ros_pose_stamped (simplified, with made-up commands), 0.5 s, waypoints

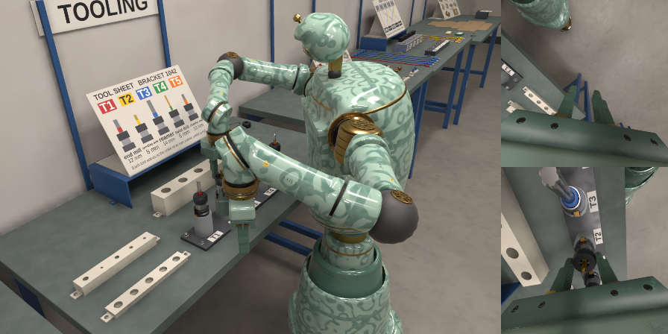R 427 32 979, 1 0 -100, -79 62 -1, 40. L 368 457 1064, 0 0 -100, 0 100 0, 30. Base. Camera 367 1116 1602, -2 -88 -48, -100 5 -4
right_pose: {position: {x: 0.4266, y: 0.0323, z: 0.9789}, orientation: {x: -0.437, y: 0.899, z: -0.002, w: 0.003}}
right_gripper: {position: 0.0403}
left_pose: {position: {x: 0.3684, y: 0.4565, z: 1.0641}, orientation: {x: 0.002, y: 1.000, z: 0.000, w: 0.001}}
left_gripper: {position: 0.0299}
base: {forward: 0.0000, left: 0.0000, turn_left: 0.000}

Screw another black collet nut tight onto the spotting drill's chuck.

right_pose: {position: {x: 0.4264, y: 0.0323, z: 0.9674}, orientation: {x: -0.441, y: 0.898, z: -0.002, w: 0.003}}
right_gripper: {position: 0.0303}
left_pose: {position: {x: 0.3682, y: 0.4565, z: 1.0643}, orientation: {x: 0.002, y: 1.000, z: 0.000, w: 0.001}}
